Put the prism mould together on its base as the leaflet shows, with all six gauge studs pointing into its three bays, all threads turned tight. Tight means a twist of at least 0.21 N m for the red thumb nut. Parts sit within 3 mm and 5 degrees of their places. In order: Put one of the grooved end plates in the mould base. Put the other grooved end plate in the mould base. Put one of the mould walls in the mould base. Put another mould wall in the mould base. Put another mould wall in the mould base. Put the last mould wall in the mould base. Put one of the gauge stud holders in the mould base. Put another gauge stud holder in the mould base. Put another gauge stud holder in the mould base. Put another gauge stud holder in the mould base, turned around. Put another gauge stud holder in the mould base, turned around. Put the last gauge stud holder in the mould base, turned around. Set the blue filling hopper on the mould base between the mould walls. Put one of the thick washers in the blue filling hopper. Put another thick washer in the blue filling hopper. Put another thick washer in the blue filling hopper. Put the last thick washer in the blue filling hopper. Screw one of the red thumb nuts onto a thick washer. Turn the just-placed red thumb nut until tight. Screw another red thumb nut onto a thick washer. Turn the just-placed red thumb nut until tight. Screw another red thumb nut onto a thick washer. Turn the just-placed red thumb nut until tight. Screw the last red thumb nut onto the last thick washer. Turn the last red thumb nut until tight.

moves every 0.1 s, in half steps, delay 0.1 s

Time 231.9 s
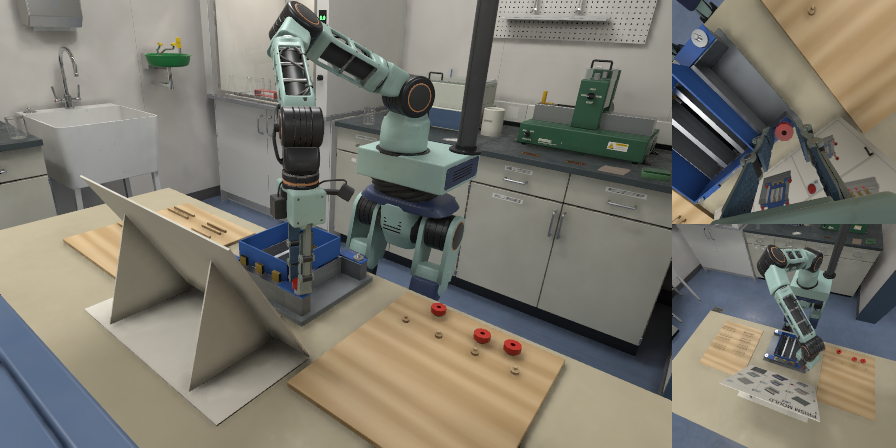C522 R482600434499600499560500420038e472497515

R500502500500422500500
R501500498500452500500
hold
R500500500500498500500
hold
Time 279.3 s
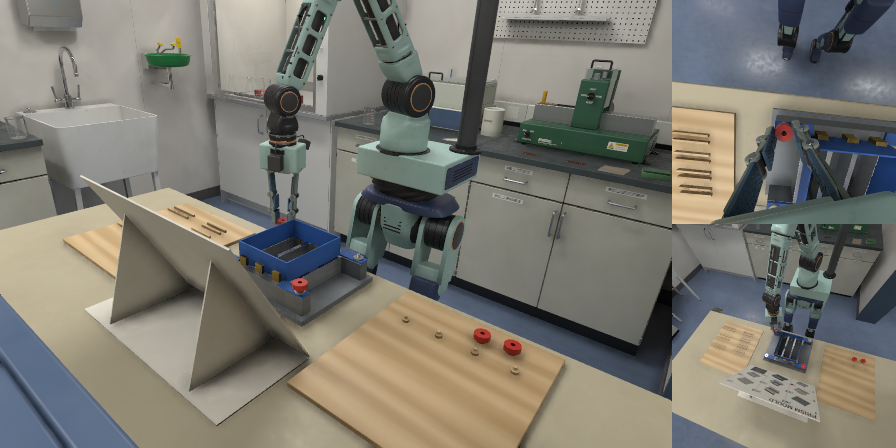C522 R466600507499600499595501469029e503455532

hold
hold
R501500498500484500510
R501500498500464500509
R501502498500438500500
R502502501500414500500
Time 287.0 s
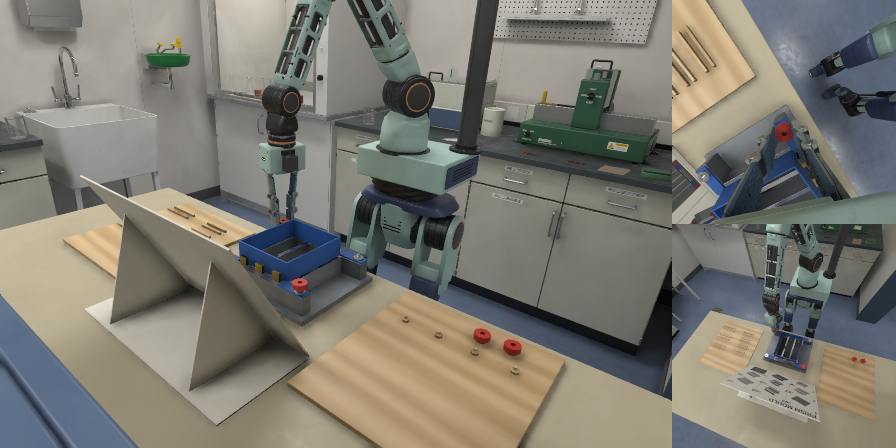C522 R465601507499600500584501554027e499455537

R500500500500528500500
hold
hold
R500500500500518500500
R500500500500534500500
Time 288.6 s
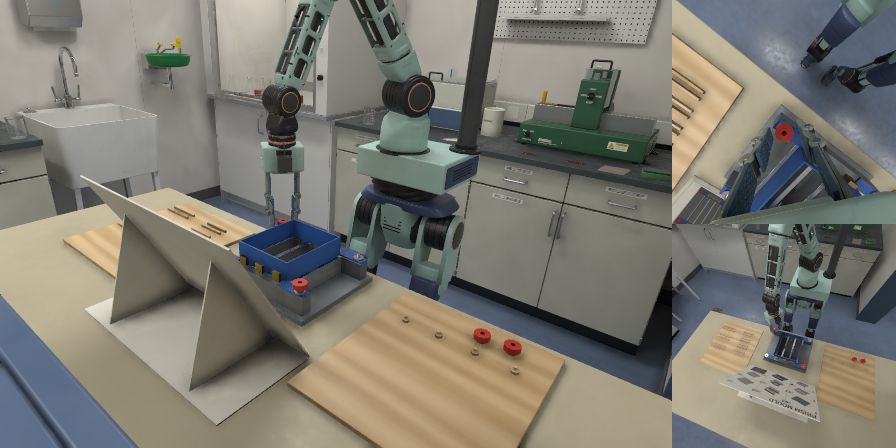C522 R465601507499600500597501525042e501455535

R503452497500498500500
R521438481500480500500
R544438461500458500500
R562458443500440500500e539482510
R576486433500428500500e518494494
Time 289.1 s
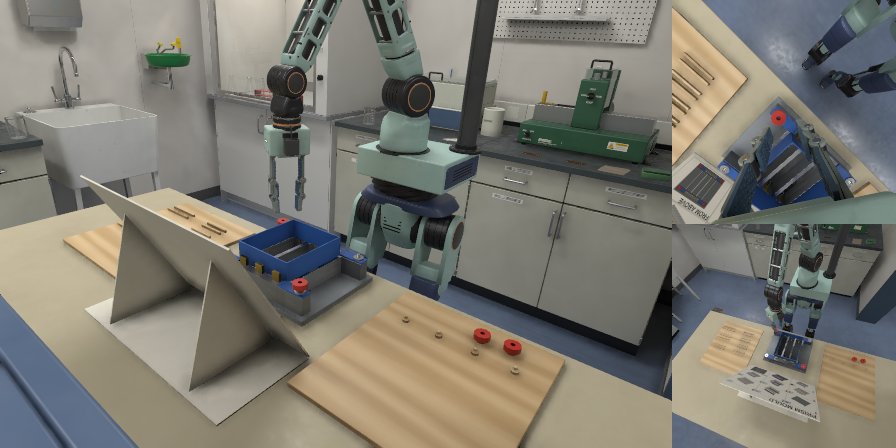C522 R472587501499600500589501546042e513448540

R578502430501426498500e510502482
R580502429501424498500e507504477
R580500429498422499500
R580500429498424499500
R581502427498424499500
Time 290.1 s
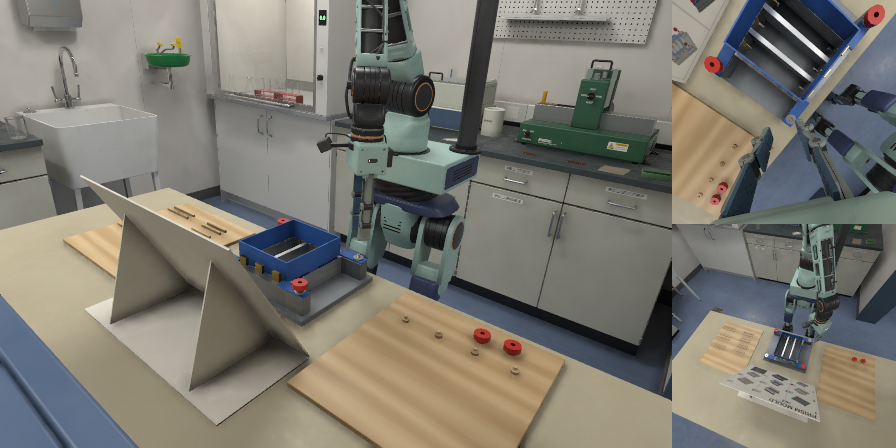C522 R518587460499600500458500591042e514454522

R578500427498424499500
R580502429498424499500
R581500430498424499500
R578500430500426500500e497546439
R578500430500426500500
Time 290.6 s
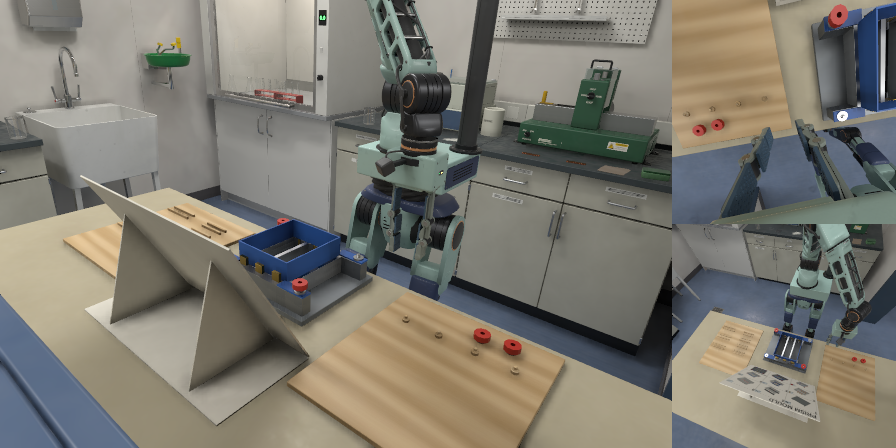C522 R538586442500600499411500545042e513465505

R580502429498424499500
R583502429498422499500
R578506430498426499500
R569526438497434500500
R556550450497446500500
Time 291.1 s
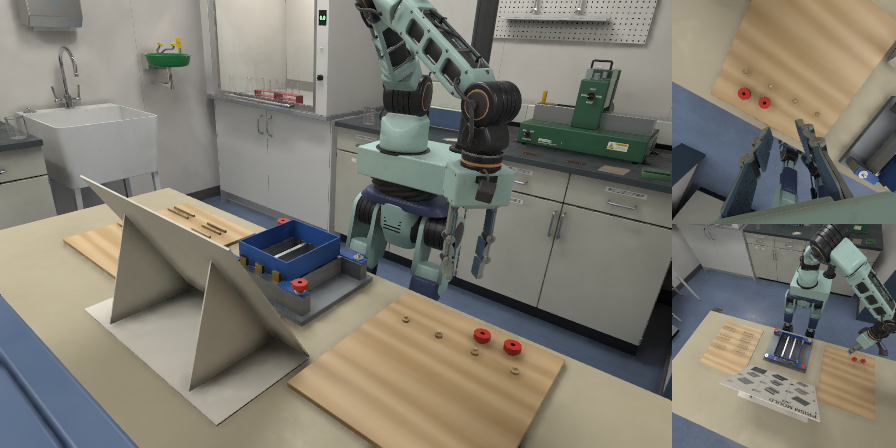C522 R560588422500600500403500476042e518481488

R535566469498466499500e514560456
R513568488498486499500e504546471
R501556498e500528484
R500542500497500500500e501518490
R500526500
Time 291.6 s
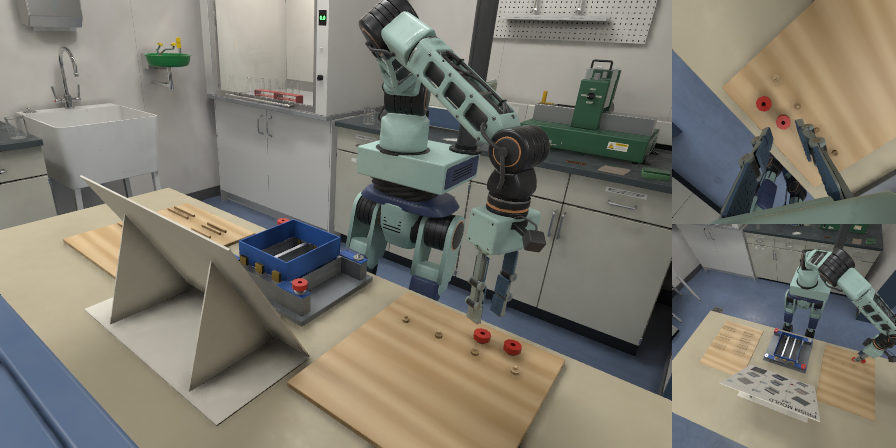C522 R566604417500600500411500455042e521493479

R499516502
R499506502
R500502500
hold
hold
hold
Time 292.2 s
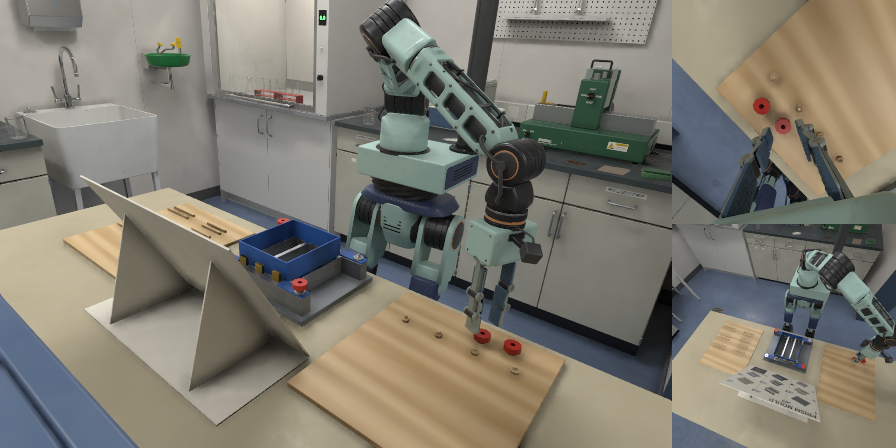C522 R566607417500600499411500455042e521494479

R500512500
R502526501
R502528501
R500522500
R500514500
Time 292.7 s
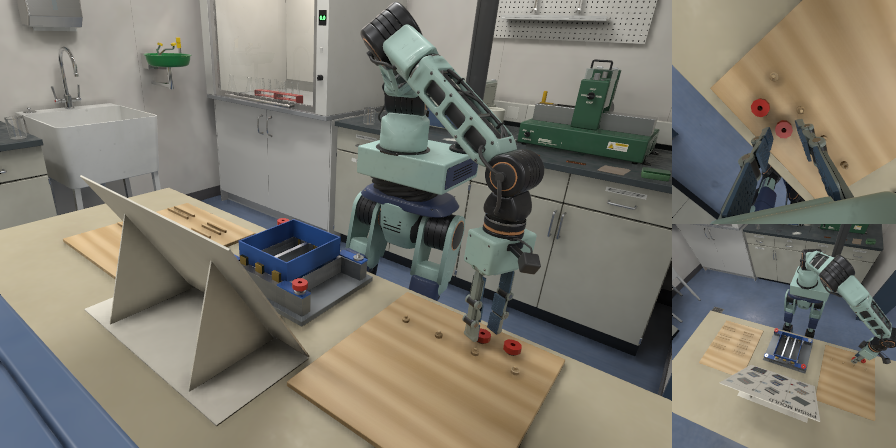C522 R566612417500600499411500455042e522496478

R500510500
hold
hold
hold
R500500500500500500460
R500500500500500500460
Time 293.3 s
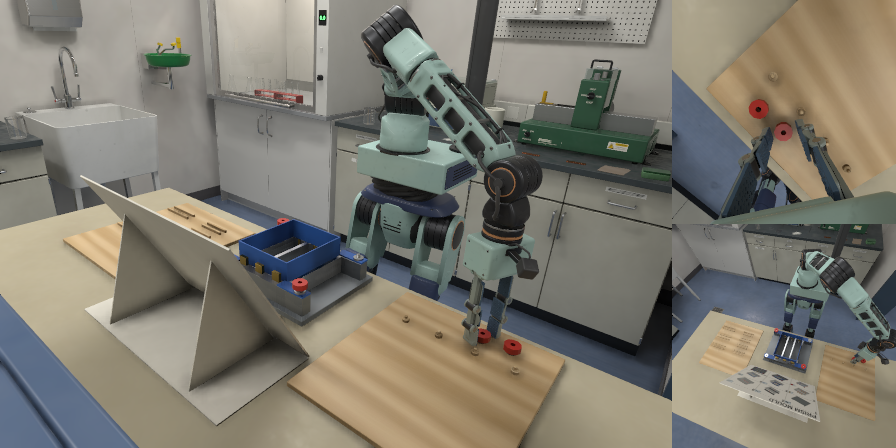C522 R566613417500600499411500455040e522497477

R500500500500500500460
hold
hold
hold
R500488500
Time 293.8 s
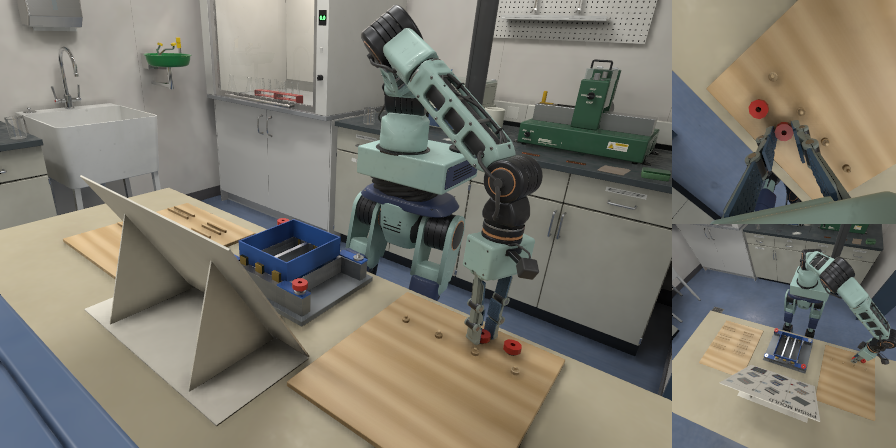C522 R566613417500600499411500455028e522497477

R500468500
R500448500
R500434500
R496428502500498500500e487468521
R488424505500496500500
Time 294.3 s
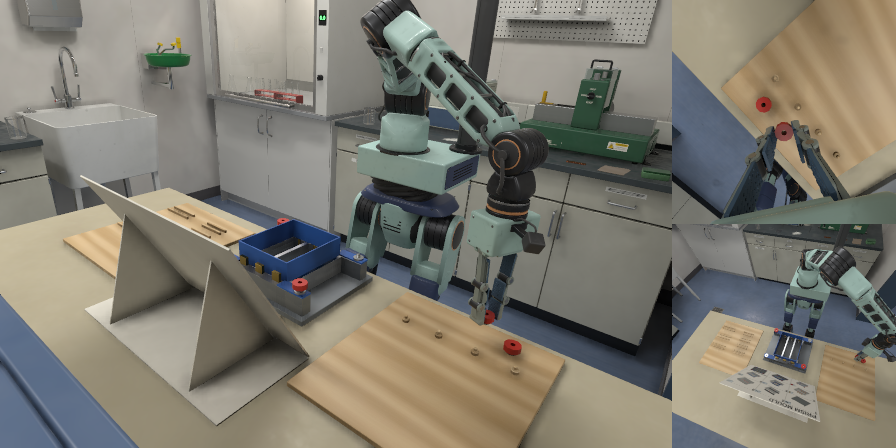C522 R566599417500600498411499454028e520489482

R464428514503488500500
R434442528503478500500
R406462538500470500500
R389482547501464498500e422474560
R379496552503460500500e417486563
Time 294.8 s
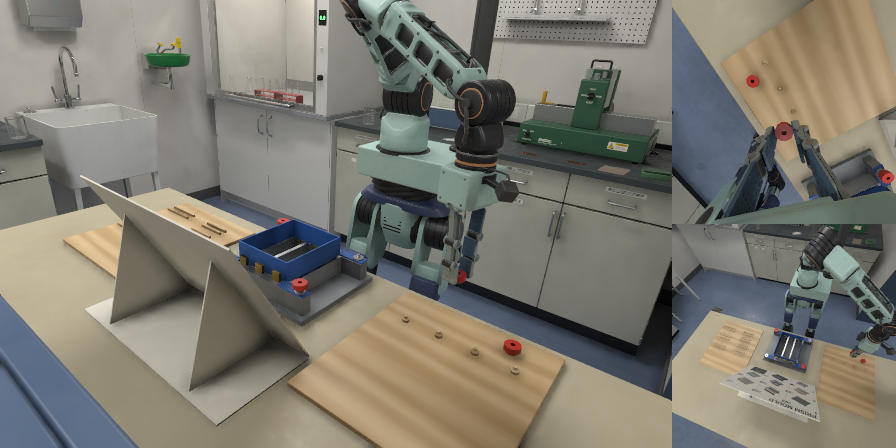C522 R543585427501600499426500433028e506478495

R376502552502458501500e420492566
R376500552502458501500
R375500553502458501500
R379500552502460501500
R378502553502460501500e439508571
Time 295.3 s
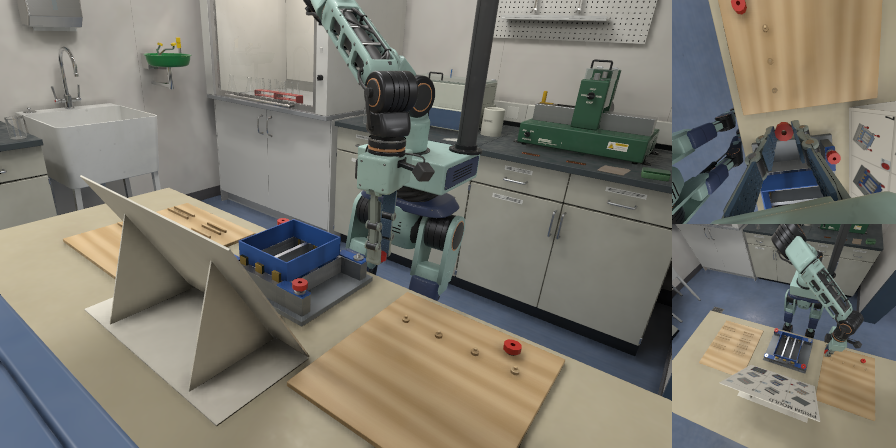C522 R512586440500600499454499411028e486476515

R379500552502460501500e440514570
R376502552502458501500e446516572
R378500550502458501500e453518570
R379500552502458501500e458522570
R376500552502458501500
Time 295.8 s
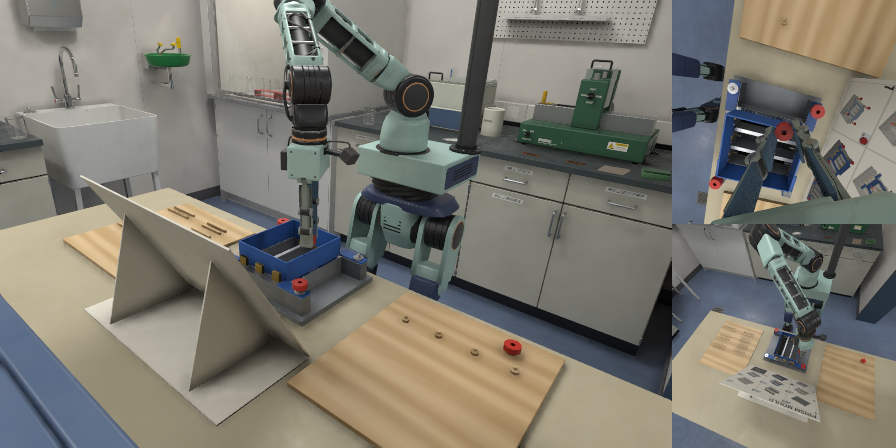C522 R478585455500600500493500400028e471481535

R379500552500460500500
R378500550500460500500
R380502550502460501500e471534549
R397512543502466501500e475536539
R424528533500474503500e479534524
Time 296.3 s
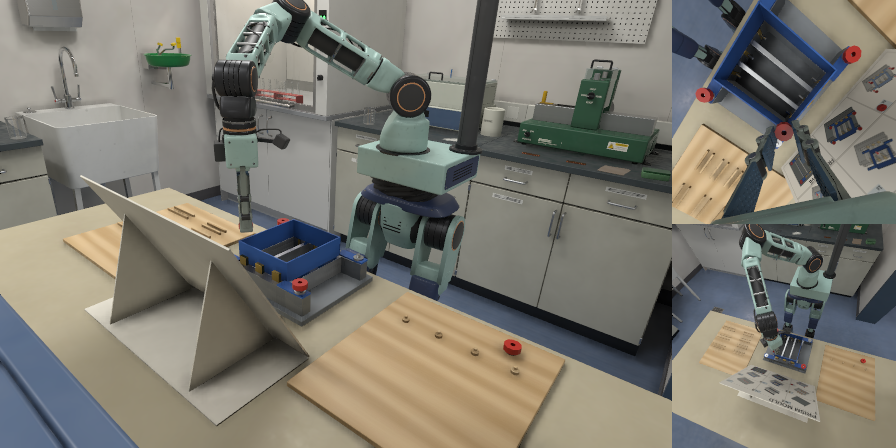C522 R446586469501600500529500404028e463490550

R453538521500482503500
R478540507
R494532500
R501520498
R503510500
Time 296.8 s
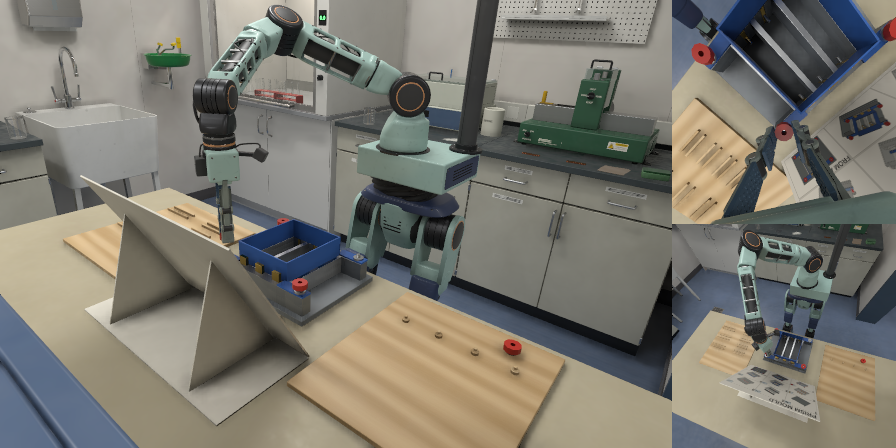C522 R439595471500600500536500407028e460496551

hold
hold
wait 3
R498500499
R496502499
R493502499498500499500
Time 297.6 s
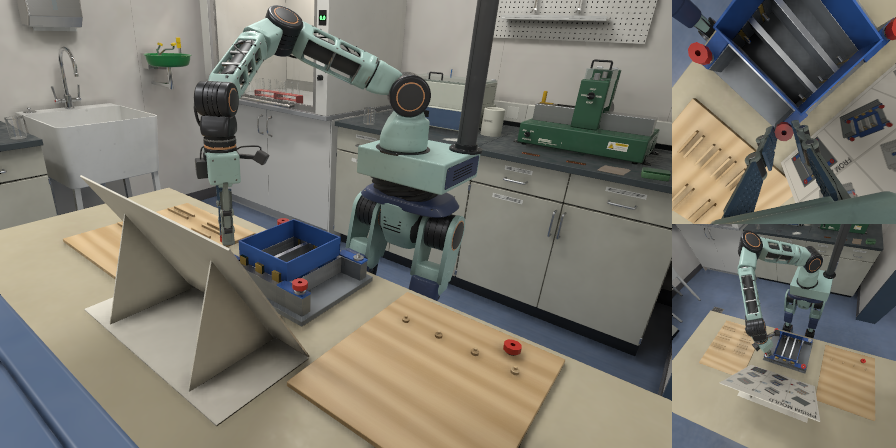C522 R439596471500600500536500407028e460496551

R490502499497500500500
R489502501
R490504499
R494506498
R497510497
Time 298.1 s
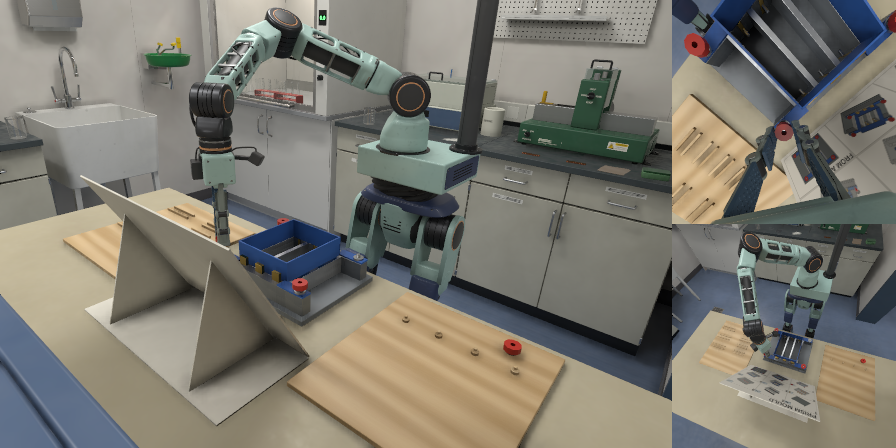C522 R436597471500600499536499407028e460497551

R498510499497500500500
R499510502
R499508502
R500508500
hold
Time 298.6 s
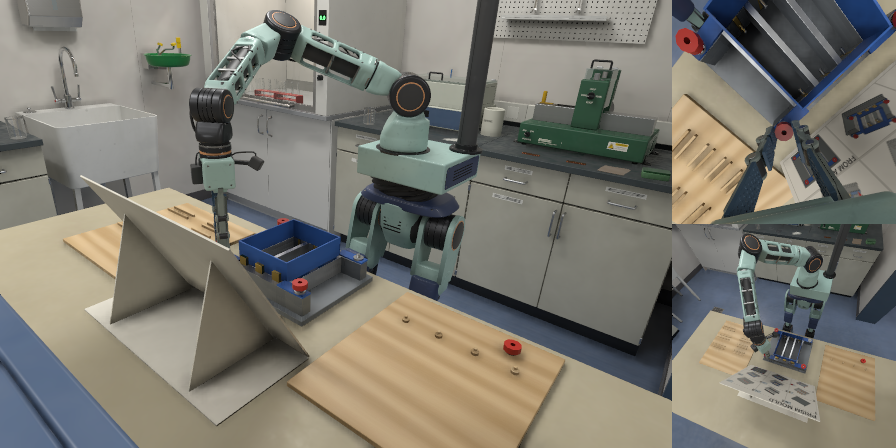C522 R436599471500600498536498407028e459499551

hold
R497506500
hold
R500500500
hold
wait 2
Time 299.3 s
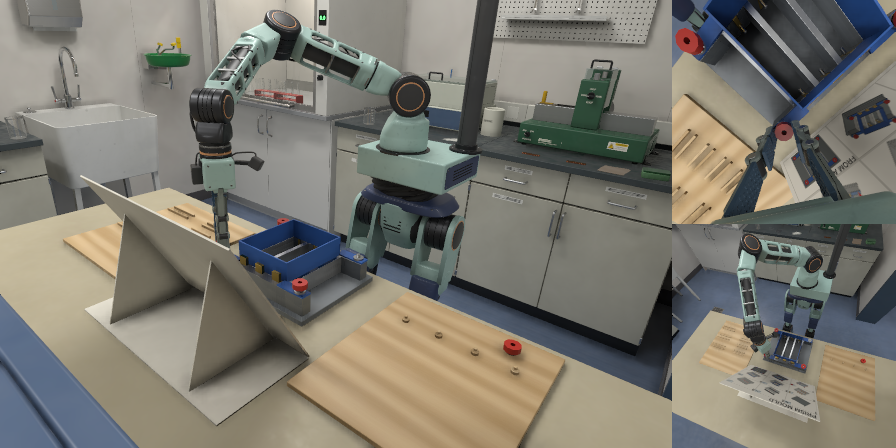C522 R436599471500600498536498407028e459498551

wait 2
R497500500500514500500
R497500500501534498500
R497500500501564498500
R497500500501588498500e510480488
R497502500501600498500
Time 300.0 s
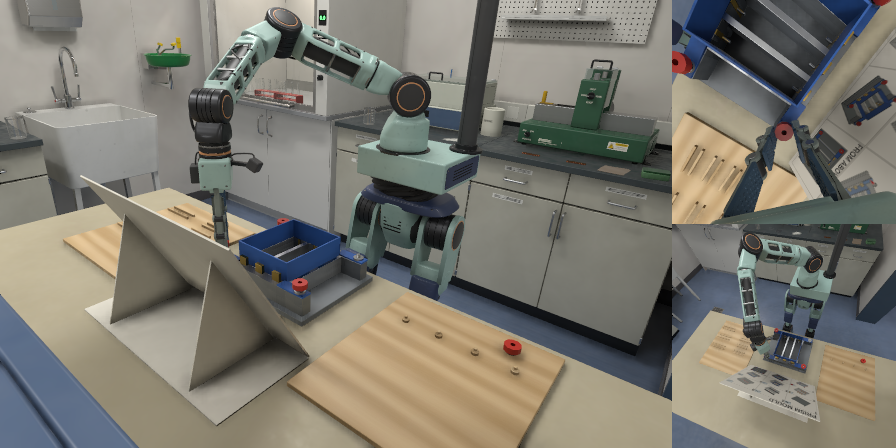C522 R436599471501600498502498400028e461495549

R497502500501608498500e512478484
R497502500501608498500
R499502502501608498500
R499502502503610497500e517476477
R497502500503608497500
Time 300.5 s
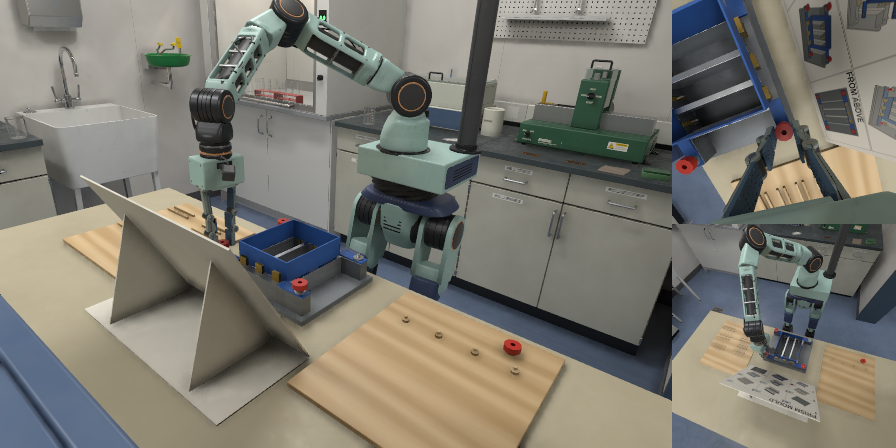C522 R436599471500600497417498445028e465488545

R499500502503608497500
R499500502501608498500e517480477
R499500502500608497500
R499500502500608497500
R499500502501608496500
